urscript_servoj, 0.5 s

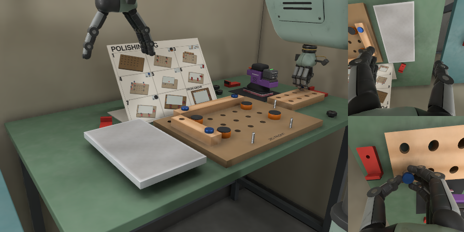R joints 80 41 -124 28 -61 31 -12, 585 -590 59, 0 1 -100, -16 99 1, 23, tips 0 -16 143, 23 12 144, 0 24 147, -23 12 144. L joints 138 67 -128 134 -84 18 62, 380 331 301, -1 0 -100, 0 100 0, 126, tips 0 76 145, 23 -74 147, 0 -74 147, -23 -74 147. Torso joints 870. Base. Camera -309 541 405, 83 -43 -36, -46 -89 0
servoj([1.4027, 0.7173, -2.1660, 0.4881, -1.0657, 0.5439, -0.2084]) # right
rq_move(209) # right
set_thumb([0.000, -0.016, 0.143]) # right
set_index([0.023, 0.012, 0.144]) # right
set_middle([0.000, 0.024, 0.147]) # right
set_ring([-0.023, 0.012, 0.144]) # right
servoj([2.4153, 1.1699, -2.2378, 2.3377, -1.4608, 0.3064, 1.0824]) # left
rq_move(0) # left
set_thumb([0.000, 0.076, 0.145]) # left
set_index([0.023, -0.074, 0.147]) # left
set_middle([0.000, -0.074, 0.147]) # left
set_ring([-0.023, -0.074, 0.147]) # left
set_torso([0.870])
set_base([0.000, 0.000, 0.0000])

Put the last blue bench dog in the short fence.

servoj([1.5380, 0.8757, -2.0694, 0.7968, -1.1609, 0.3492, -0.2412]) # right
rq_move(240) # right
set_thumb([0.000, -0.004, 0.140]) # right
set_index([0.023, 0.010, 0.144]) # right
set_middle([0.000, 0.005, 0.142]) # right
set_ring([-0.023, 0.010, 0.144]) # right
servoj([2.4174, 1.1717, -2.2370, 2.3414, -1.4621, 0.3070, 1.0846]) # left
set_base([0.000, 0.000, 0.0003])
